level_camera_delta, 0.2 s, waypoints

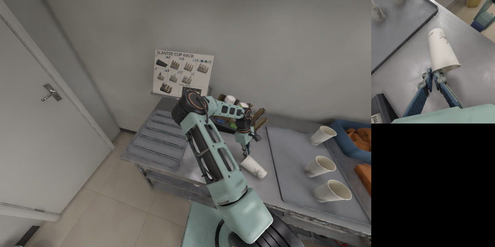R 366 668 366, 31 89 -33, -72 0 -69, 6. Base. Head 17 47. Camera 1571, 0 73 68, 100 0 0

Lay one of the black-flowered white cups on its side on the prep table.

R500500500500500500540 B499500500
